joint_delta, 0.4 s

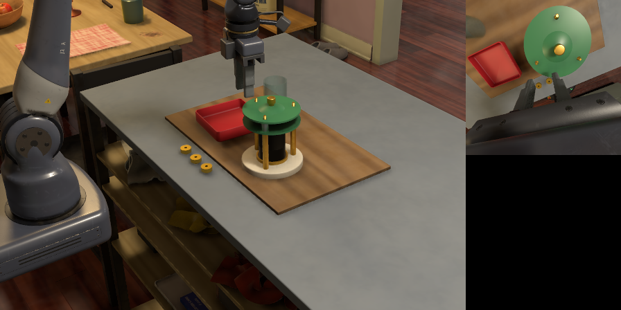R joints 11 26 80 0 74 -1, 499 -86 187, -1 -1 -100, -18 -98 1, 34. Torso joints 528. Base. Camera -214 -1224 842, 44 73 -52, 85 -53 -4

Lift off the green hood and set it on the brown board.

R543560389500549502500 B500500500
